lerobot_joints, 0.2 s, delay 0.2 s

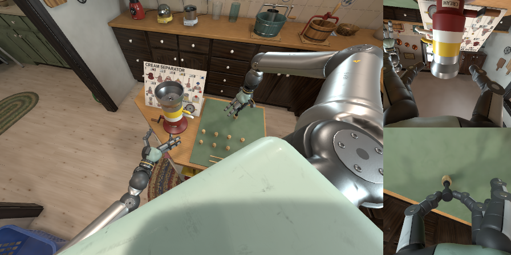R joints 97 75 -123 84 -64 4 19, 448 -567 105, 0 0 -100, 15 99 0, 16, tips 0 -17 144, 23 87 140, 0 16 146, -23 87 141. L joints 13 36 -73 109 30 -1 -65, 475 -51 169, 73 -68 0, 68 73 -1, 93, tips 0 56 145, 23 -102 129, 0 -54 146, -23 -103 129. Torso joints 825. Base. Head -29 57. Camera 115 -36 738, 47 -26 -84, -48 -88 0
{"right_j1.pos": 97.0, "right_j2.pos": 74.6, "right_j3.pos": -122.8, "right_j4.pos": 84.1, "right_j5.pos": -64.3, "right_j6.pos": 4.3, "right_j7.pos": 18.8, "right_grip.pos": 13, "right_thumb_x.pos": 0.0, "right_thumb_y.pos": -17.5, "right_thumb_z.pos": 144.4, "right_index_x.pos": 23.0, "right_index_y.pos": 87.3, "right_index_z.pos": 140.5, "right_middle_x.pos": 0.0, "right_middle_y.pos": 16.2, "right_middle_z.pos": 145.8, "right_ring_x.pos": -23.0, "right_ring_y.pos": 87.4, "right_ring_z.pos": 141.1, "left_j1.pos": 12.7, "left_j2.pos": 35.8, "left_j3.pos": -73.1, "left_j4.pos": 109.3, "left_j5.pos": 29.6, "left_j6.pos": -0.9, "left_j7.pos": -64.5, "left_grip.pos": 73, "left_thumb_x.pos": 0.0, "left_thumb_y.pos": 56.2, "left_thumb_z.pos": 144.9, "left_index_x.pos": 23.0, "left_index_y.pos": -102.4, "left_index_z.pos": 129.1, "left_middle_x.pos": 0.0, "left_middle_y.pos": -54.0, "left_middle_z.pos": 146.3, "left_ring_x.pos": -23.0, "left_ring_y.pos": -102.6, "left_ring_z.pos": 129.2, "t1.pos": 825.0, "forward.pos": 0.0, "left.pos": 0.0, "turn_left.pos": 0.0, "pan.pos": -28.6, "tilt.pos": 57.3}

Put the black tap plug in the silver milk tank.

{"right_j1.pos": 103.3, "right_j2.pos": 74.8, "right_j3.pos": -117.9, "right_j4.pos": 90.3, "right_j5.pos": -75.2, "right_j6.pos": 3.3, "right_j7.pos": 23.9, "right_grip.pos": 1, "right_thumb_x.pos": 0.0, "right_thumb_y.pos": -3.6, "right_thumb_z.pos": 138.7, "right_index_x.pos": 23.0, "right_index_y.pos": 79.0, "right_index_z.pos": 144.3, "right_middle_x.pos": 0.0, "right_middle_y.pos": -4.5, "right_middle_z.pos": 136.9, "right_ring_x.pos": -23.0, "right_ring_y.pos": 88.8, "right_ring_z.pos": 140.1, "left_j1.pos": 12.8, "left_j2.pos": 35.8, "left_j3.pos": -73.1, "left_j4.pos": 109.2, "left_j5.pos": 29.5, "left_j6.pos": -0.9, "left_j7.pos": -64.4, "left_grip.pos": 73, "left_thumb_x.pos": 0.0, "left_thumb_y.pos": 56.0, "left_thumb_z.pos": 144.9, "left_index_x.pos": 23.0, "left_index_y.pos": -102.7, "left_index_z.pos": 128.8, "left_middle_x.pos": 0.0, "left_middle_y.pos": -54.6, "left_middle_z.pos": 146.0, "left_ring_x.pos": -23.0, "left_ring_y.pos": -102.6, "left_ring_z.pos": 129.3, "t1.pos": 825.0, "forward.pos": 0.0, "left.pos": 0.0, "turn_left.pos": 0.0, "pan.pos": -28.6, "tilt.pos": 57.3}
